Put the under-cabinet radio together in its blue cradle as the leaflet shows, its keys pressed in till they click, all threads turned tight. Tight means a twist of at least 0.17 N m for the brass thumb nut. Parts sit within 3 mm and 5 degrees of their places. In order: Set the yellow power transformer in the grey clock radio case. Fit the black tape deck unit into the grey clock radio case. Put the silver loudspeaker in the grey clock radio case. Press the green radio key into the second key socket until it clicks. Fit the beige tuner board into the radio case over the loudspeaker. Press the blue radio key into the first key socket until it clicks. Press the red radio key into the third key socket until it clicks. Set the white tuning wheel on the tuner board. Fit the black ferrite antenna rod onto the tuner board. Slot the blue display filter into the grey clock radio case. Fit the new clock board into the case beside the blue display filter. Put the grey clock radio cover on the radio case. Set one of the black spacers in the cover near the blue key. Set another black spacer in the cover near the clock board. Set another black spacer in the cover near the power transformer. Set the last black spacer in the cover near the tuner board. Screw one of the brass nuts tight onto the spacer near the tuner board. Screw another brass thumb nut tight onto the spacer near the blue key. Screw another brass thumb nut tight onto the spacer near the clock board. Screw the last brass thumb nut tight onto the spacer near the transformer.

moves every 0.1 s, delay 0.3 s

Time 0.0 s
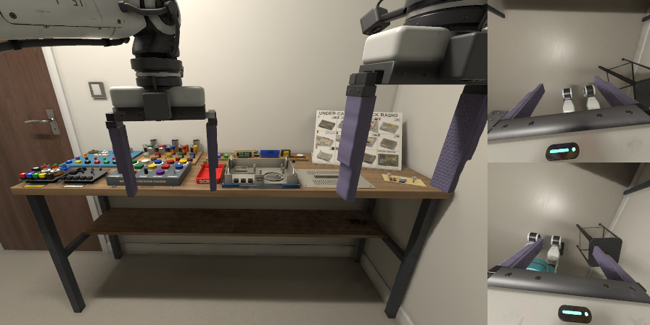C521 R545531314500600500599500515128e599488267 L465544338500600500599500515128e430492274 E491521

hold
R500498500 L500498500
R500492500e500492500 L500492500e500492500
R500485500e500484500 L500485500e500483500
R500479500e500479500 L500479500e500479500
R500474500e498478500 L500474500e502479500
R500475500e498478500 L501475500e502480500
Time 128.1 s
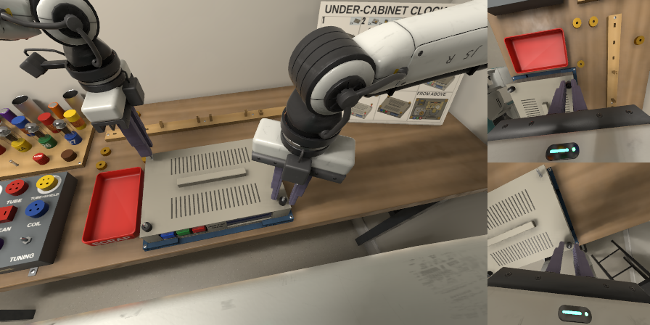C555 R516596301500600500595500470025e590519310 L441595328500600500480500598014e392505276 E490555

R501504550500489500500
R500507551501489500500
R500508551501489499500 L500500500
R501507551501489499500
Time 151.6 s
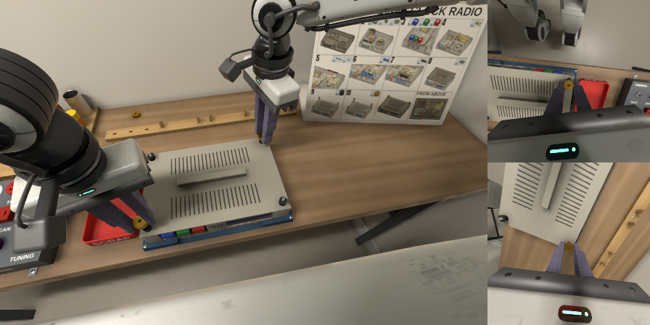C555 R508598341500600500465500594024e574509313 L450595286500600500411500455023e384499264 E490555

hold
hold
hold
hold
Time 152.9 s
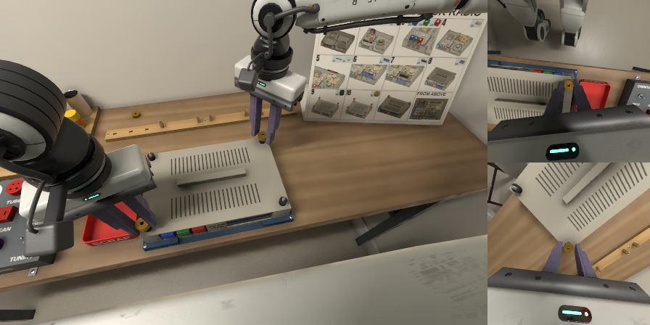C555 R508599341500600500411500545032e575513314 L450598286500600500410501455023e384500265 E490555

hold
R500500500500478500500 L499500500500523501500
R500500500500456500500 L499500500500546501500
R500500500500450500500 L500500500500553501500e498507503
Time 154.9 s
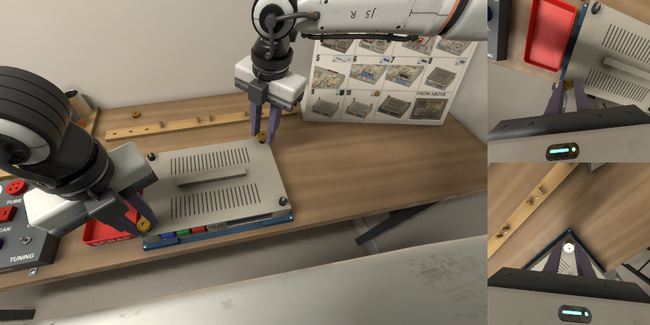C555 R508599341500600500590500456032e578523315 L450599286500600500589500546023e380512267 E490555

R500500500500449500500 L500500499500555501500
R500500500500449500500e499501500 L499500499500554501500e499503501
R500500500500453499500 L499500499499550500500
R500500500500471500500 L499500499499531500500
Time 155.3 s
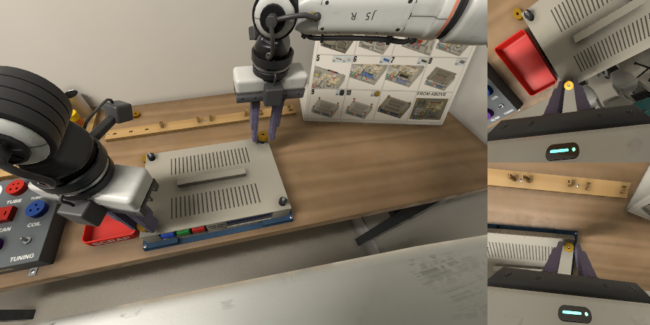C555 R508599341500600500597500523032e578524316 L450599286500600500597500475023e379513267 E490555

R500500500500490500500 L499500499500511501500
hold
R499500499501500500469 L499500499500500500510
L499500499500499500508
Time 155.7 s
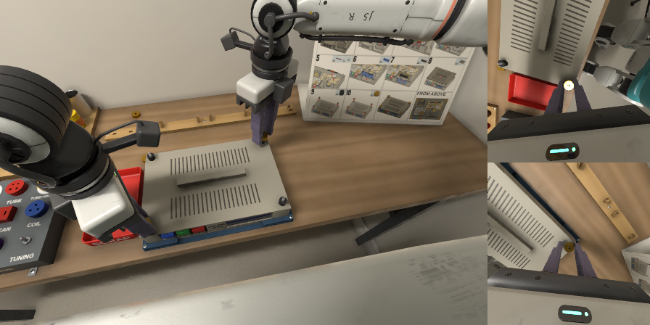C555 R508599341500600499563501577032e578525316 L450599286500600500558500419023e379515267 E490555

R500500500
hold
hold
hold
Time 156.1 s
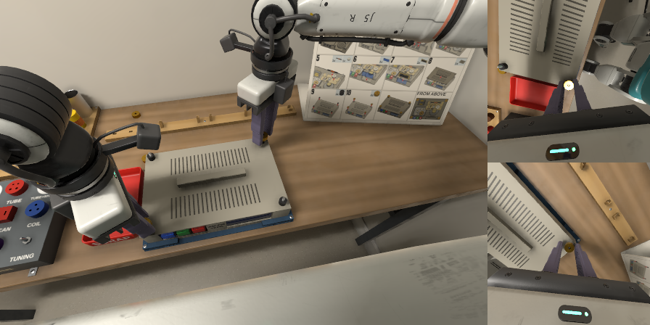C555 R507599341500600500563500578032e578525316 L450599286500600500558500418023e379515267 E490555

R500500499499504500500 L500500501500497500500
R500500499499522500500 L500500500500478500500
R500500499499541500500 L500500500500459500500e502494500
R500500499500550500500 L500500500500451500500
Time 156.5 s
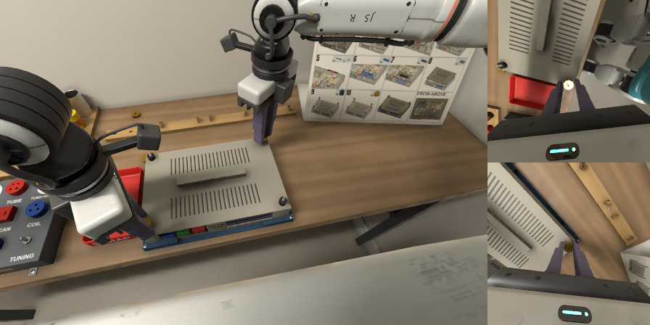C555 R508599341500600501564500577024e578525316 L450599286500600500559500419031e379515267 E490555

R500500499500551500500 L501500500500449500500
R500500499500551500500e500495499 L500500500500448500500e503495500
R500500499500552501500 L500500500500448500500
R500500499500552501500 L500500499500449500500
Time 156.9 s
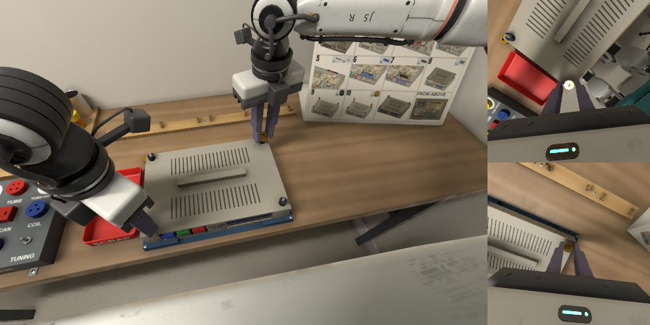C555 R508599341500600500594500535024e578524316 L450599286500600500591500458031e379514267 E490555

R500500499500552500500 L500500499500449500500e501494499
R500500499500552500500 L500500500500449500500
R500500499500551501500e499493499 L500499500500449500500
R500500499500551501500 L500499500500449500500
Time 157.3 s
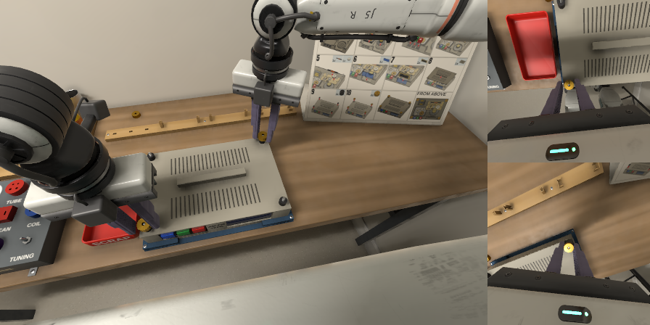C555 R508599341500600500586500450024e578522315 L450599286500600500590500544031e380511267 E490555

R500500499500552500500 L500500500501449500500e502493499
R500500499500552500500 L500500500501449500500
R500500499500551500500 L500500500500449500500
R500500499500551500500 L500500500500449500500e503494499
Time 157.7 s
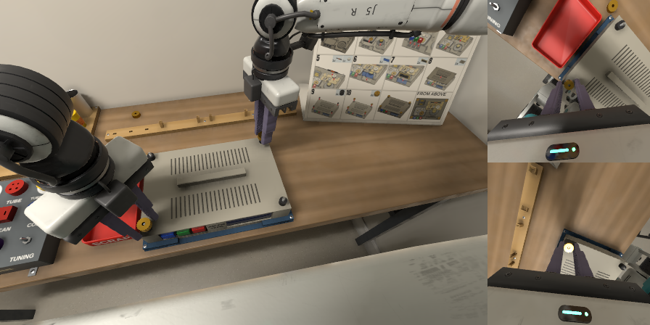C555 R508599341500600500525500403024e577520315 L450598286500600500532500595031e381509267 E490555

R500500499500552500500 L500500500500449500500
R500499499500552500500 L501500499500448500500e502493499
R500499499500551500500 L500500499500448500500
R500499499500551500500e498492499 L500500500501449500500e503492498
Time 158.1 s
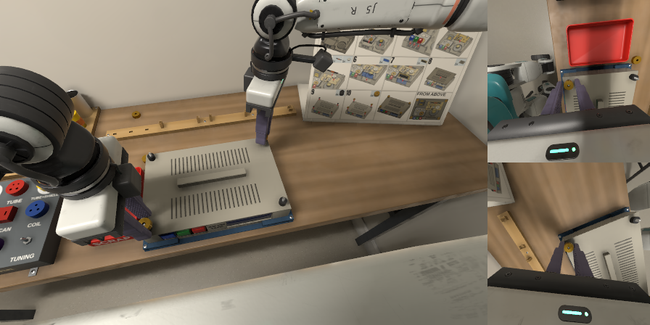C555 R508599341500600500449500414024e577518315 L450598286500600500456500590031e382506266 E490555

R500499499500552500500 L500500500501449500500
R500499499500552500500 L500500500500449500500
R500499499500552500500 L500500500500449500500e504492499
R500499499500551500500 L500500499500449500500
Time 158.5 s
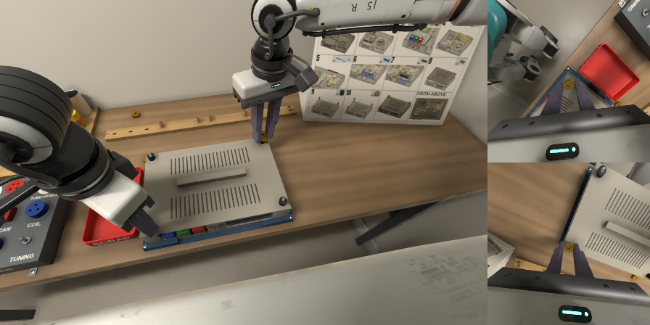C555 R508599341500600500406500466024e576516314 L450599286500600500409500541031e383504266 E490555

R500499499500551500500e497491498 L500499499500449500500
R500499499500552500500 L500500500500449500500
R500499499500552500500 L500500500500449500500e506490499
R500499499500552500500 L500500500500449500500
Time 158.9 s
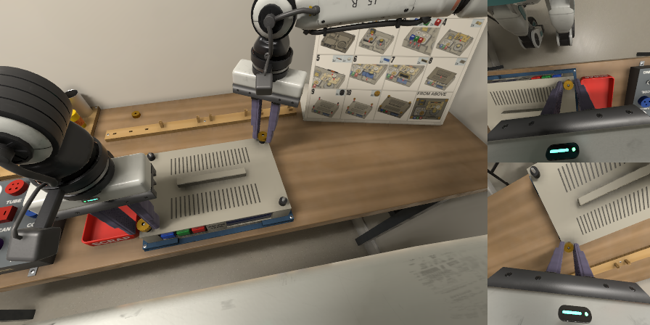C555 R508599341500600500410500543024e575514314 L450599286500600500406500465031e384501265 E490555

R500499499500548500500 L500499500500452500500
R500499499500529500500 L500500500500470500500
R500499499500510500500
hold
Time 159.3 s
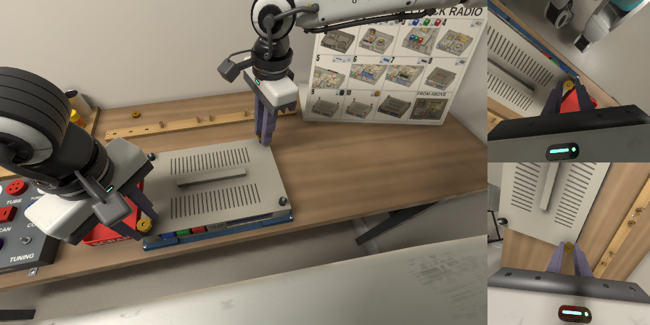C555 R508599341500600500468500595024e574510313 L450599286500600500458500409031e386497265 E490555

R500499499500500500510 L500499499500500500469
R500499499500499500508
L500500500
hold
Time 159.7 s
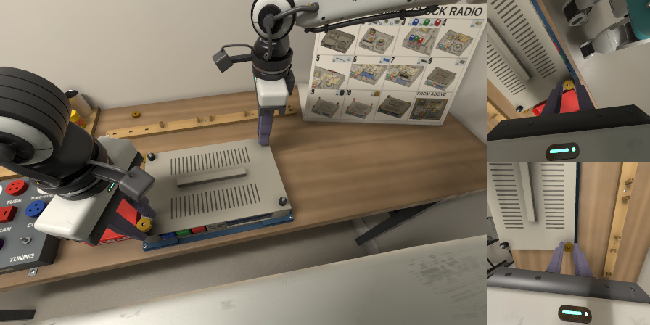C555 R508599341500600500494500600024e574509313 L450599286500600500484500401031e387496265 E490555

hold
hold
R500500501
hold
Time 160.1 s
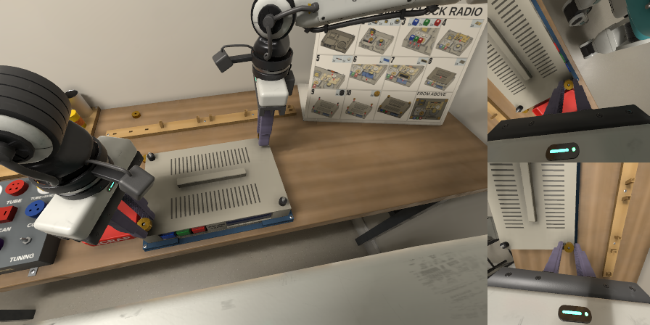C555 R508599341500600500494500600032e574509313 L450599286500600500484500401023e387496265 E490555

hold
hold
R500500500500478500500 L500500499500522500500
R500500500500457500500 L500500499500544500500e498506502
R500500500500450500500 L500500499500551500500
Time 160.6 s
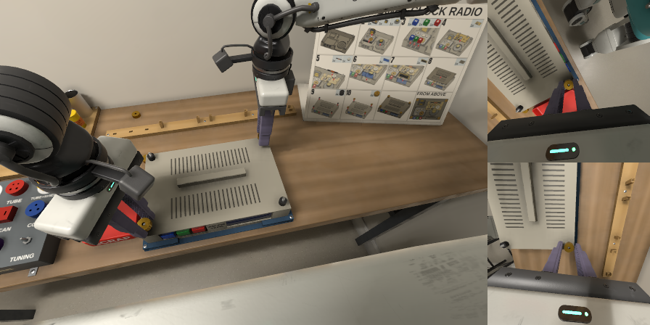C555 R508599341500600500493500600032e574509313 L450599286500600500484500401023e387496265 E490555

R500500500500449500500 L500500499500551500500
R500500500500449500500e502505501 L500500499500552500500
R500500500500449500500 L500500499500552500500
R500500499500448500500 L500500499500552500500e497506500
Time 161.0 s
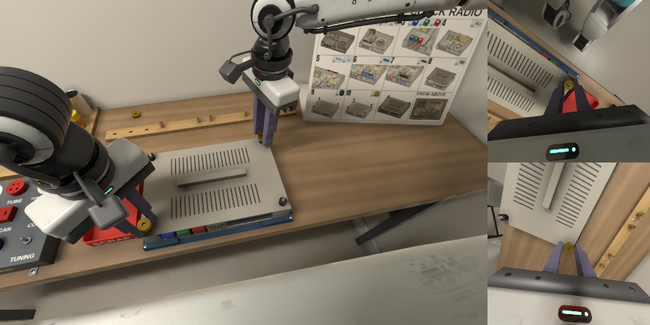C555 R508599341500600500437500578032e575513314 L450599286500600500430500429023e385500265 E490555

R500500499500448501500 L500500499499551500500
R500500500500449501500 L500500499499551500500
R500500500500449500500e501503501 L500500499500552500500e497506501
R500500500500449500500 L500500499500552500500
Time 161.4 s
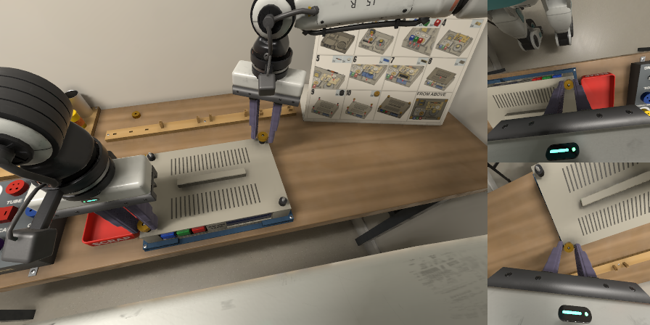C555 R508599341500600500402500520032e576514314 L450599286500600501401500490023e384502266 E490555

R500500500500449500500 L500500499500551500500
R500500500500449500500 L499500499500551500500
R500500500500449500500 L499500499500551500500e498504499
R500500500500449500500 L499500499500551501500
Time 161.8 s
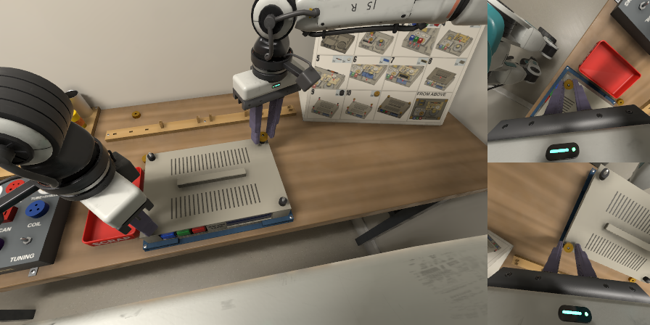C555 R508599341500600500423500437032e577518315 L450599286500600500429500570023e382506266 E490555

R500500500500449500500e501502500 L500500499500551501500
R499499500500449500500 L500500499499551500500
R499499499500449500500 L500500499499551500500e498505501
R500500499500449500500 L500500499499551500500
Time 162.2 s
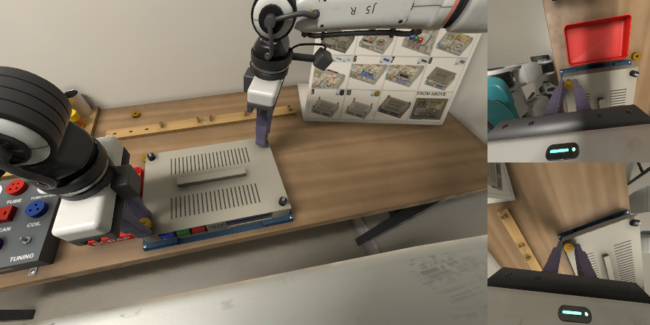C555 R508599341500600500490500401032e577520315 L450599286500600501499499600022e381508267 E490555

R501501500500448500500 L500500499500551500500
R500500500500448500500 L500500499500551500500e500505501
R500500500500449500500 L500500499499552500500
R500500500500449500500 L500500499499551500500e500503501
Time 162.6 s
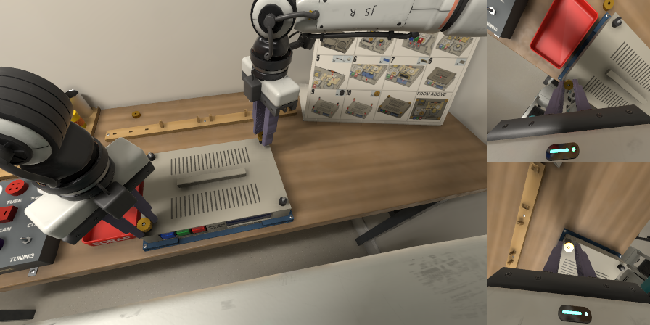C555 R508599341500600500563500422032e578522315 L450599286500600500570500572022e380511267 E490555

R500500500500449500500 L500500499500551500500
R500500500500449500500e500501500 L500500499500551500500
R500500500500449500500 L500500499500551500500
R500499500500449500500 L500500499500551501500e500503502
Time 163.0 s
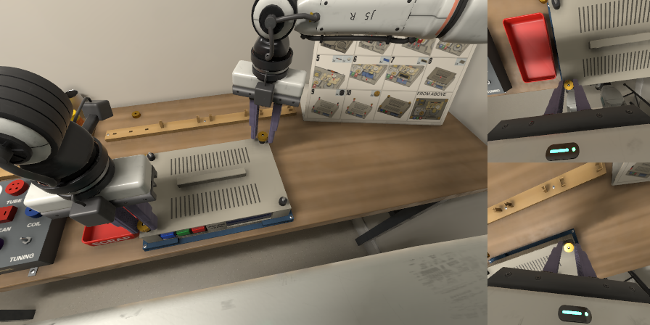C555 R508599341500600500600500490032e578524316 L450599286500600500600500502022e379513267 E490555

R500499500500452500500 L500500499500548501500
R500500500500471500500 L500500499500530500500
R500501499500490500500
R500500499
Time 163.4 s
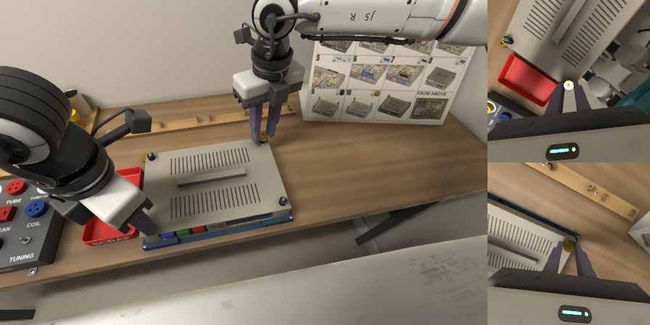C555 R508599341500600500583500555032e578525316 L450599286500600500578500438022e379515267 E490555

R500499500500500500469 L500500499500500500510
L500500499500500500509
R500500500
hold
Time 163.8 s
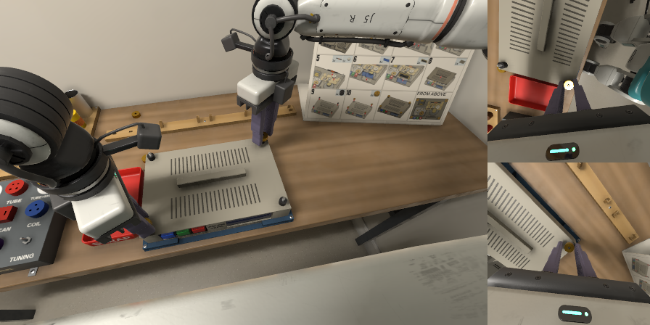C555 R508599341500600500566500575032e578525316 L450599286500600500559500419022e379515267 E490555

hold
hold
R500501499500504500500 L500500501500496500500
R500501499500522500500 L500500501500478500500e502495500
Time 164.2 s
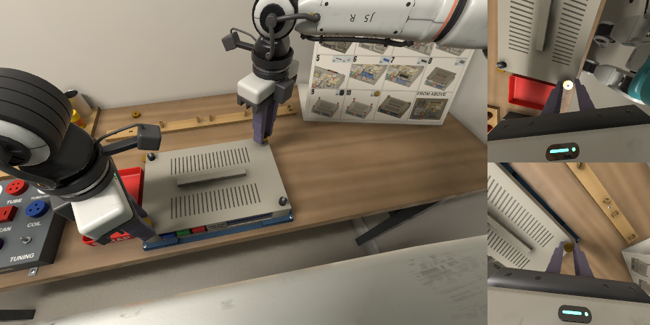C555 R508599341500600500566500575024e578525316 L450599286500600500559500419031e379516267 E490555

R500501499500541500500 L500500500500459500500
R500501499500550500500 L500500500500450500500
R500501499500551500500e498494500 L500500500500449500500e502495500
R500500499499551500500 L500500500500449500500
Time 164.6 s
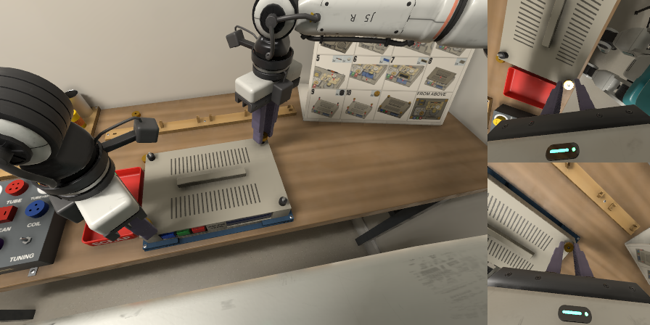C555 R508599341500600500587500550024e578525316 L450599286500600500582500443031e379514267 E490555

R500500499499552500500 L500500500500449500500
R500500499500552500500 L500500500500448500500e501494499
R500500499500551500500 L500499500500448500500
R500500499499551500500 L500499500500449500500
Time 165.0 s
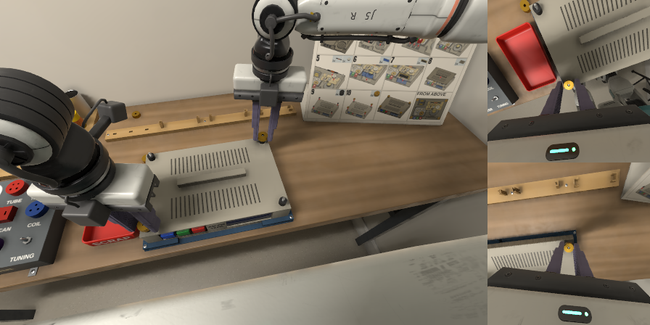C555 R508599341500600500596500474024e578523315 L450599286500600500599500517031e380513267 E490555

R500500499499552500500e499494499 L500500500500449500500e501494499
R500500499500552500500 L500500499500449500500
R500500499500551500500 L500500499500449500500
R500500499500551500500 L500500500500449500500e502494499
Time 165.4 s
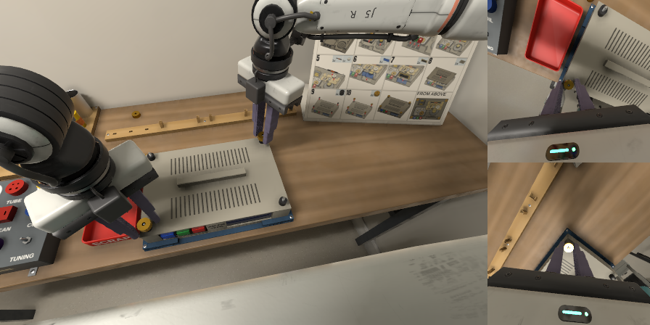C555 R508599341500600500549500413024e578521315 L450599286500600500557500582031e381510267 E490555

R500500499500552500500 L500500500501449500500
R500500499500552500500 L500500500501449500500
R500500499500551500500e498493499 L500500500500449500500e502494499
R500500499500551500500 L500500500500449500500
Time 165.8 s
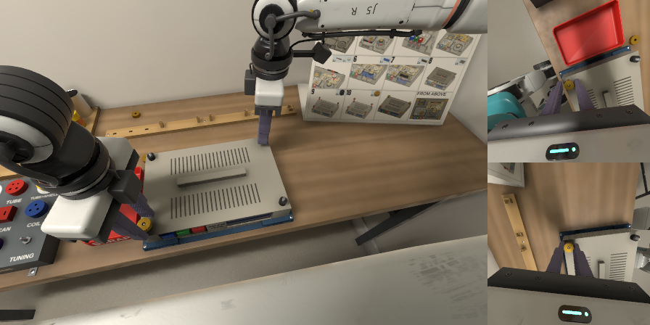C555 R508599341500600500483500401024e577520315 L450599286500600500492500600031e381508267 E490555

R500500499500551500500 L500500499500449500500e503493499
R500500499500551500500 L500500500500449500500
R500500499500552500500 L500499500500448500500
R500500499500552500500 L500500500500448500500e503492499
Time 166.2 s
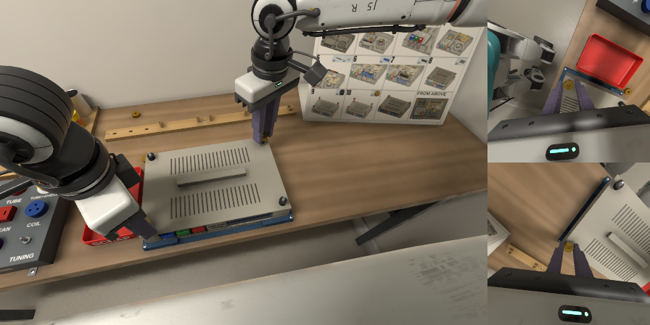C555 R508599341500600500413500451024e576517315 L450599286500600500418500557031e383505266 E490555

R500500499500551500500 L500500500501449500500
R500500499500551500500e497491498 L501500500501449500500
R500500499500552501500 L500500499500449500500
R500500499500552501500 L500500500500449500500e505490499
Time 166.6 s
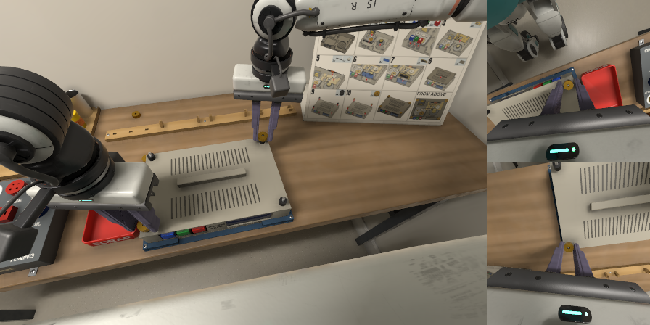C555 R508599341500600500402500518024e576515314 L450599286500600500400500492031e383503266 E490555

R500500499500551500500 L500500500500449500500
R500500499500551500500 L500499500500449500500
R500500499500548500500 L500500499500452500500e506491499
R500500499500530500500 L500500500500470500500
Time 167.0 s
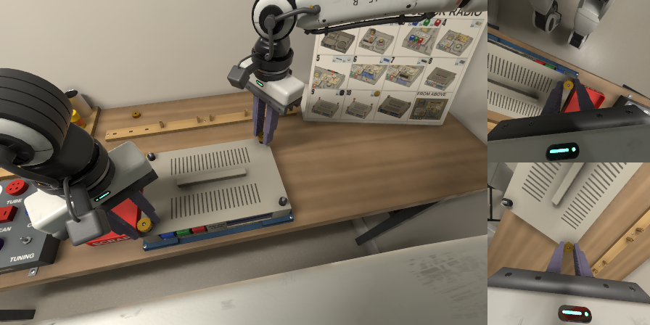C555 R508599341500600500452500587023e574511314 L450599286500600500443500418031e385499265 E490555

hold
hold
R500500499500500500510 L500500500500500500469
R500500499500500500508
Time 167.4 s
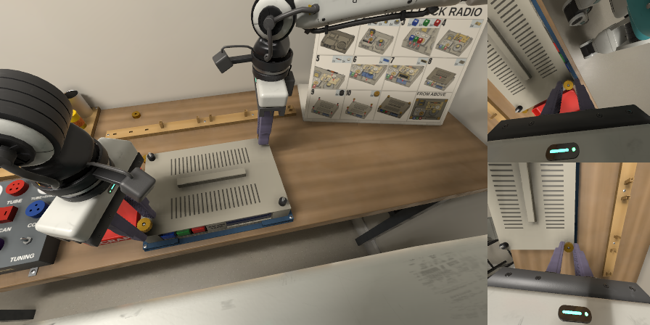C555 R508599341500600500496500600023e574510313 L450599286500600500485500401031e387496265 E490555

hold
hold
hold
hold
